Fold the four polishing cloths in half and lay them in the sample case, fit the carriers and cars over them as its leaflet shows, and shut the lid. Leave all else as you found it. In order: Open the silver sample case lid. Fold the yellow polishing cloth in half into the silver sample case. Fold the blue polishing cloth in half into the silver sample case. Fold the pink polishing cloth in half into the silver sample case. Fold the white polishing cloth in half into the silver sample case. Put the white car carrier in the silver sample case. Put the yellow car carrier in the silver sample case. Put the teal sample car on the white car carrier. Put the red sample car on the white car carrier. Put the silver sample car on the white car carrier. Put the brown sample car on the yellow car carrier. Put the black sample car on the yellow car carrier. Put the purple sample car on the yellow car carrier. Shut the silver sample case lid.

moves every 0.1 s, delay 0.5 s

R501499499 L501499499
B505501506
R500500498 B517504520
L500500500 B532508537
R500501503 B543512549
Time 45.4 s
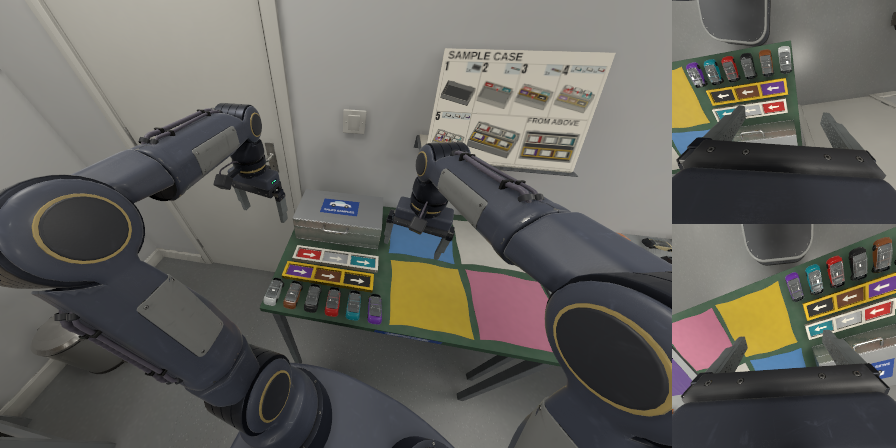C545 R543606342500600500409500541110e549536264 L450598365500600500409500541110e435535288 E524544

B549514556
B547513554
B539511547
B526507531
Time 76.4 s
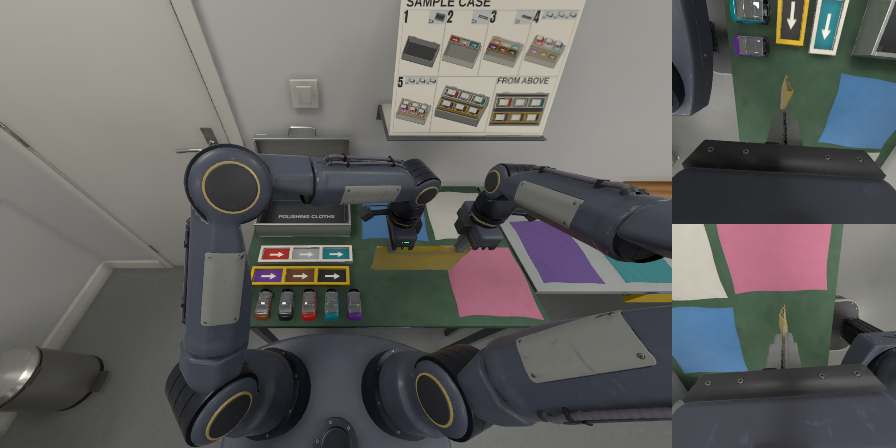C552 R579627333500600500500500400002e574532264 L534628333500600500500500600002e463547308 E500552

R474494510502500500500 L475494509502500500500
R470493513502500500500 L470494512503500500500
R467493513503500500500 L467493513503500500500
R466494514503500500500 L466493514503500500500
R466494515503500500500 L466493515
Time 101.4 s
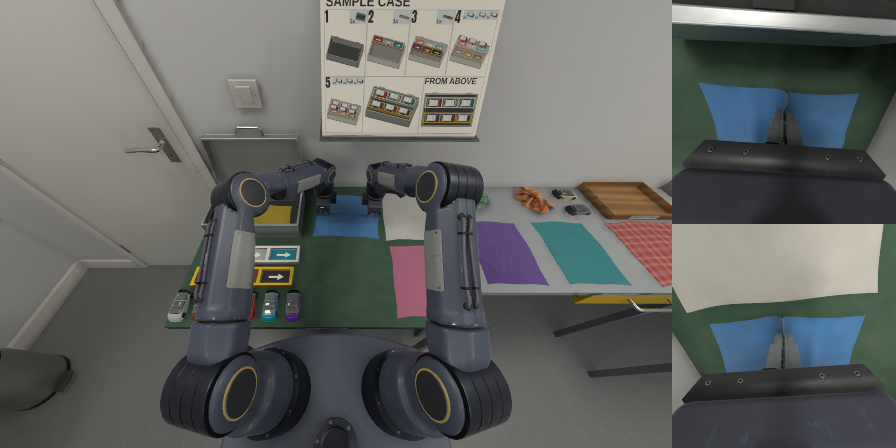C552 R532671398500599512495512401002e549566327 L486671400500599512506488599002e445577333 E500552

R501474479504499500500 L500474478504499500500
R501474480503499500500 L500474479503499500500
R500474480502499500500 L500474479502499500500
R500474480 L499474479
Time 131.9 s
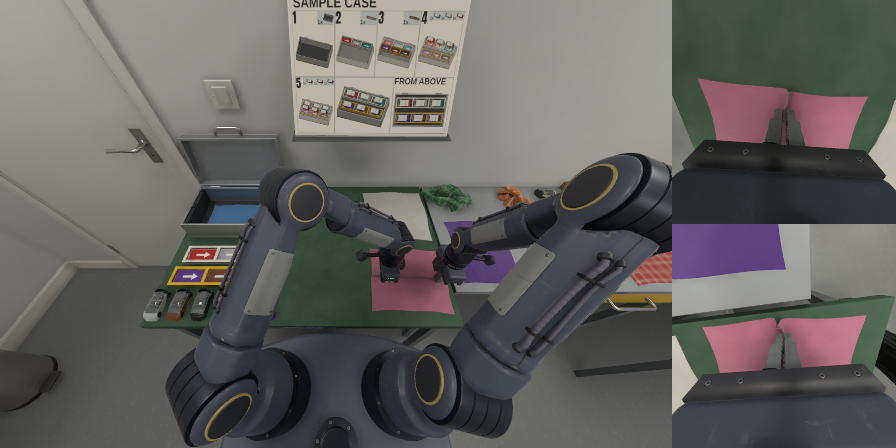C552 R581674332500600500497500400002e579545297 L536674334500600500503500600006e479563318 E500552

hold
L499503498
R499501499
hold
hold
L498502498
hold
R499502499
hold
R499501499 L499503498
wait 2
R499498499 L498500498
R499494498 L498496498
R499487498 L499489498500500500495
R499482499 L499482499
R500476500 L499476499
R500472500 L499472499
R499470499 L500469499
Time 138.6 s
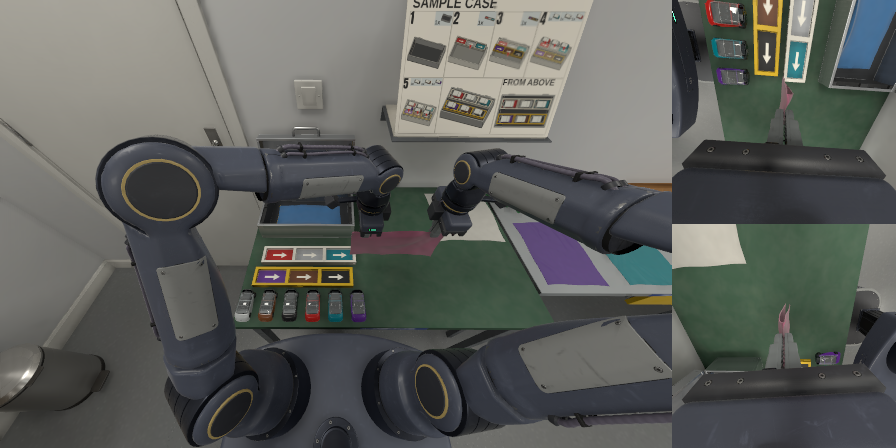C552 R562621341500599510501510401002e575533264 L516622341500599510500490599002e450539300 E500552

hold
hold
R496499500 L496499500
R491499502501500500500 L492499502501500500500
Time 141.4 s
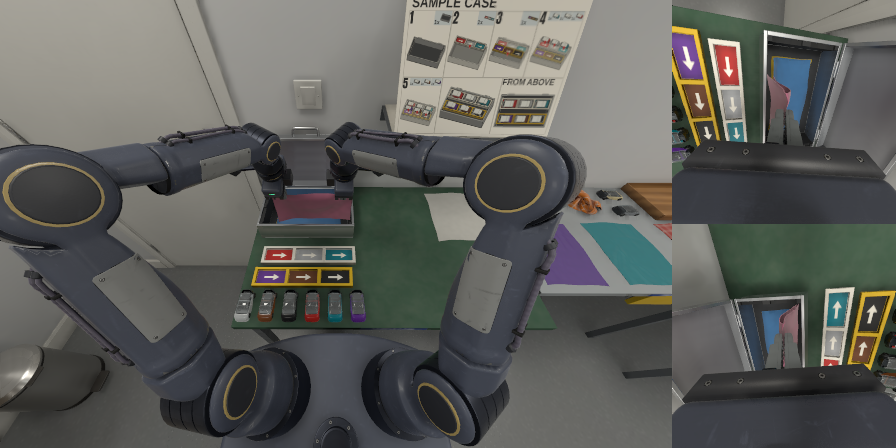C552 R499621379500595531500531405002e546543305 L454621379500595531500469595002e423540294 E500552

R499512534505500501500 L499512534504500500500
R500518529504500501500 L501517530504500500500
R501523523503500500500 L501522522504500500500
R501524515503500500500 L501524515
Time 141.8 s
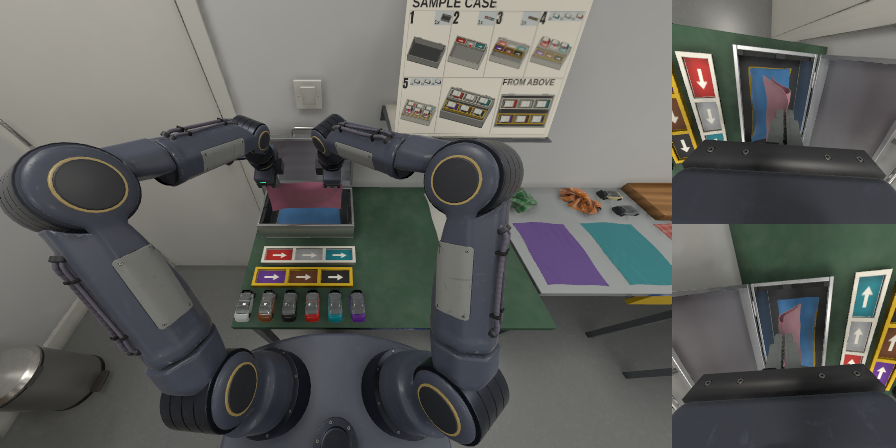C552 R493622394500593536500536407002e539550314 L448622394500593536500464593002e423545303 E500552

R501522508 L500522509502500500500
R501518504 L500518504
R501513501 L501512501
R500507500 L501507500
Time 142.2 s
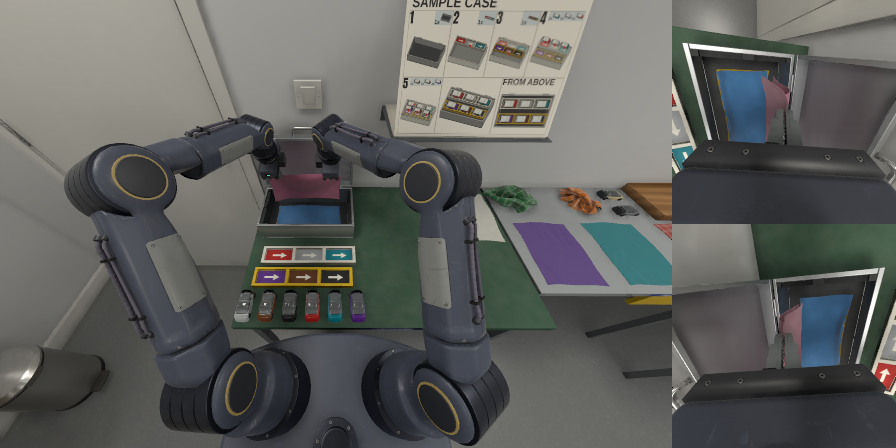C552 R493629408500591540500540409002e535559321 L447629408500591541500459591002e426553313 E500552

R500503499
hold
L501499498
hold
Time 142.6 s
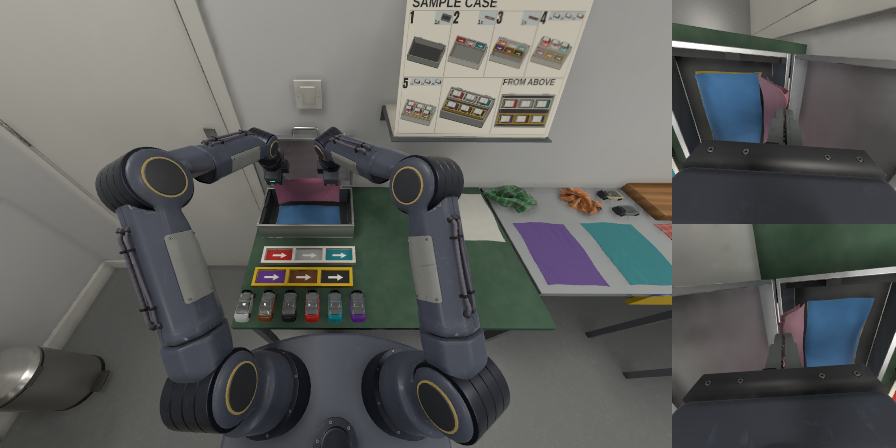C552 R493638412500591542500542409002e534563324 L447638412500590543500457590002e426557317 E500552

L501499499
R501499499
R502499499 L502499499
hold
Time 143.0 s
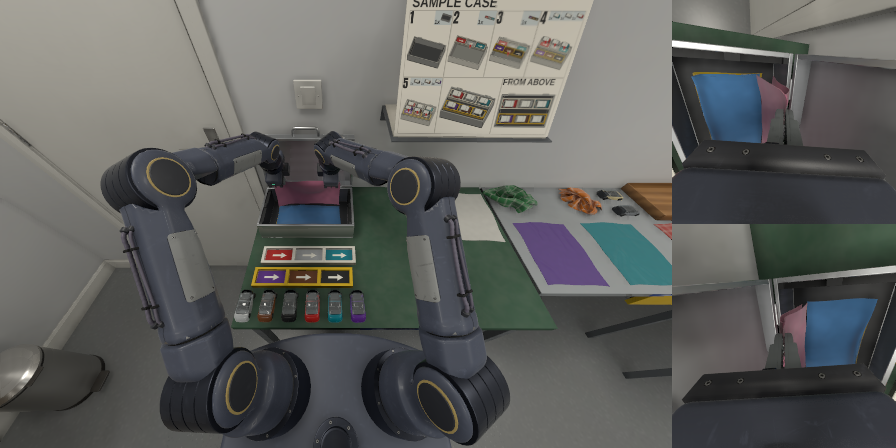C552 R493640412500591542500542409002e534563324 L447639412500590543500457590002e426557317 E500552

hold
R501499499 L501499499
hold
hold
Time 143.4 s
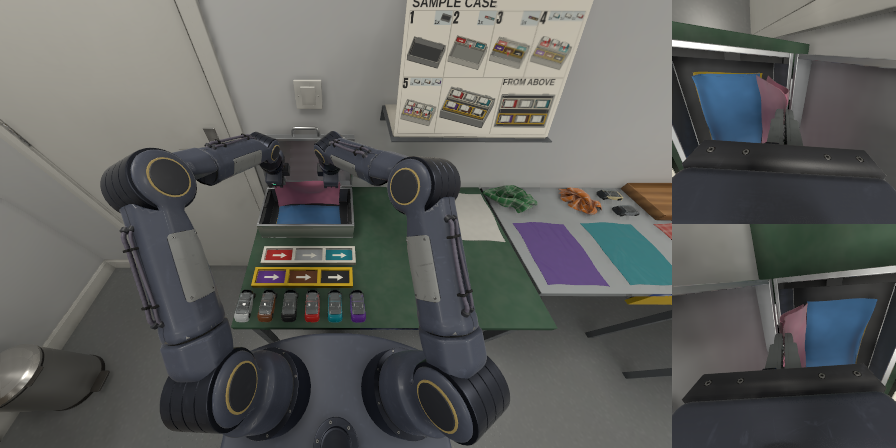C552 R493640412500591542500542409002e534563324 L447640412500590543500457590002e426557317 E500552

hold
hold
hold
hold
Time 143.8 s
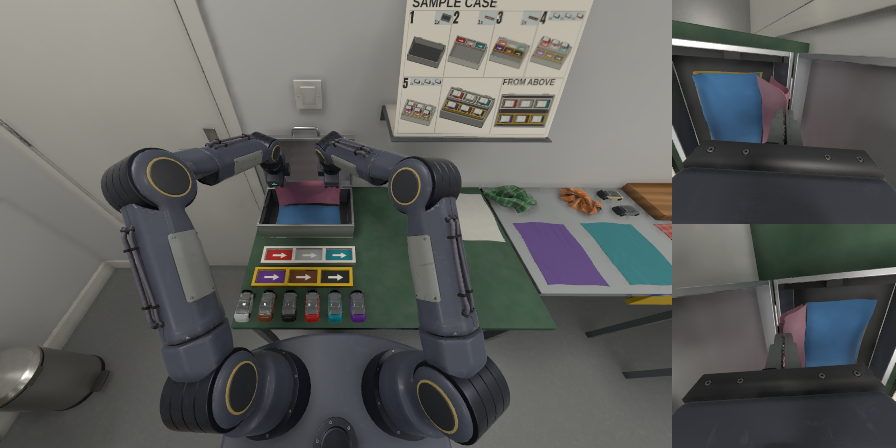C552 R493640412500591542500542409002e534563324 L448639412500590543500457590002e427557317 E500552

hold
hold
hold
R500501497 L500501498
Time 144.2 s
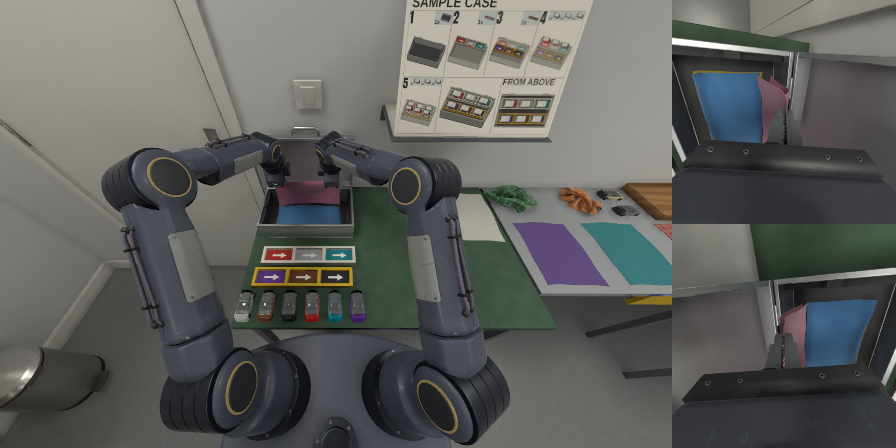C552 R493640412500591542500542409002e534563324 L448639412500590543500457590002e427557317 E500552

R500504496 L500504496
R501506494 L500506494
R501508491500500499500 L500508492500500500500
R500509488 L500509489
R500510487 L500510487
R501510487499500500500 L501509487499500500500
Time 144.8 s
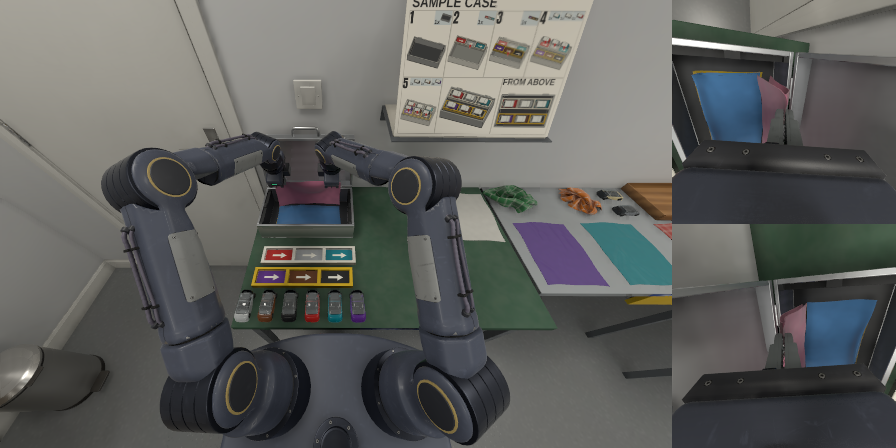C552 R493640412500591542500542409002e534563324 L448640412500590543500457590002e426557317 E500552

R501511487498500500500 L501510487498500500500
R501510488498500501500 L501511487497500500500
R500511487498500500500 L500511487497500500500
R500511487497500500500 L500511488498500500500
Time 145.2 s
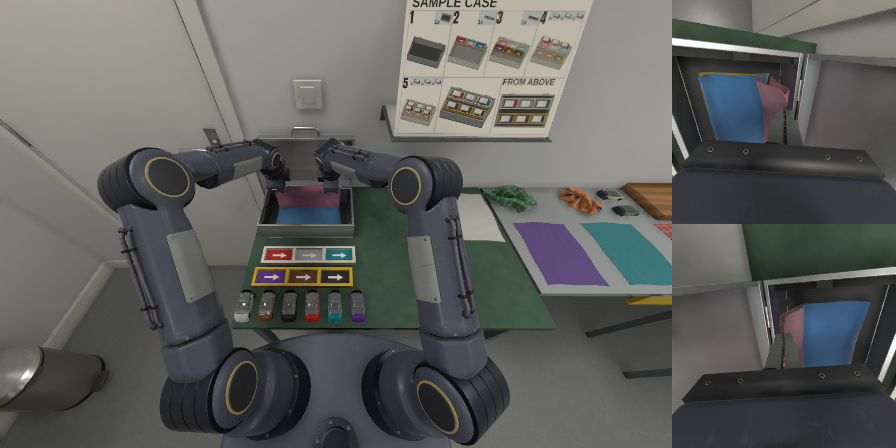C552 R493644408501591542500542409002e534561323 L448644408500591542500458591002e426556316 E500552

R500511488497500500500 L500511488498500500500
R501512488497500500500 L501512487497500500500
R501512487496500500500 L501512487496500500500
R501511487495500500500 L501511488495500500500
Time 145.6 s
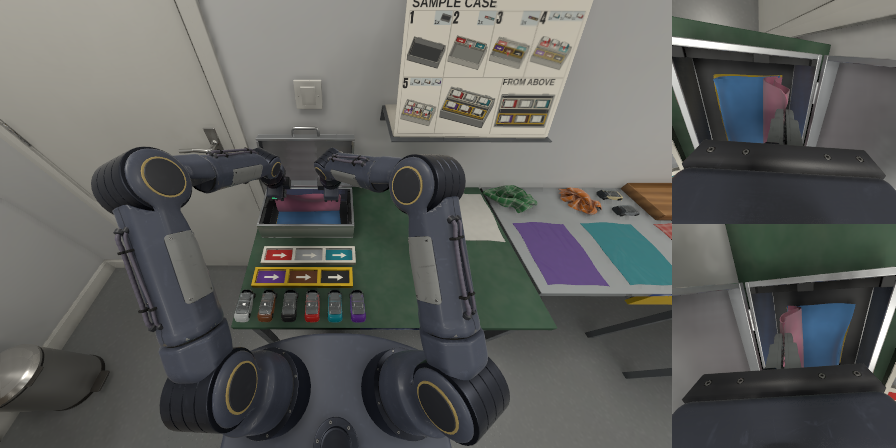C552 R493649403500592540500540408002e534560322 L448649403500592539500461592002e426555316 E500552

R501511488495500500500 L501511488495500500500
R501512488495500500500 L500511487495500500500
R501512487495500500500 L500512486495500500500
R500512486495500500500 L501512486495500500500
